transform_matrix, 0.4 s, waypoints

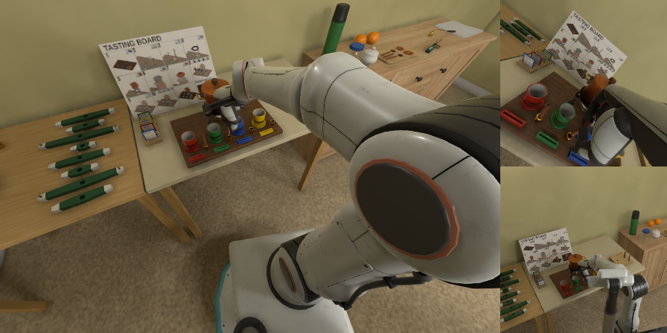R 568 132 106, 5 1 -100, 96 29 5, 0, tips 24 51 154, 26 80 156, 9 64 89, -15 61 79, -31 59 72. Base. Camera 12 145 614, 57 -10 -82, -17 -99 0
matrix: -0.288 0.956 0.048 0.568 0.958 0.288 0.008 0.132 -0.006 0.049 -0.999 0.106; gripper: 0.000; thumb: 0.024 0.051 0.154; index: 0.026 0.080 0.156; middle: 0.009 0.064 0.089; ring: -0.015 0.061 0.079; little: -0.031 0.059 0.072
base: 0.000 0.000 0.000

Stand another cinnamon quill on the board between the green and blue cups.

matrix: -0.288 0.956 0.049 0.568 0.958 0.288 0.014 0.132 0.000 0.051 -0.999 0.092; thumb: 0.025 0.056 0.152; index: 0.027 0.075 0.154; ring: -0.015 0.062 0.079
